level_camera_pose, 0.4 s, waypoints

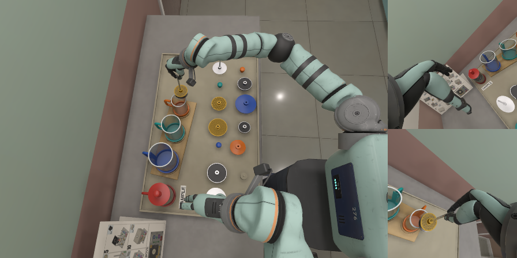R -106 707 437, 1 100 0, -90 1 43, 0, tips 12 33 105, 13 48 105, 5 37 58. L -4 543 4, 0 100 0, 100 0 -7, 81, tips 13 10 103, 18 -89 104, 3 -90 105. Base. Camera 1854, -6 95 32, 100 7 0
R473677359501600500410501543000t500500500i500500500m500500500 L499636251500600500600500493081t500500500i500500500m500500500 B500500500

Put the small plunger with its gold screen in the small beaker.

R470678354500600500409500541000t502504498i500497499m500500501
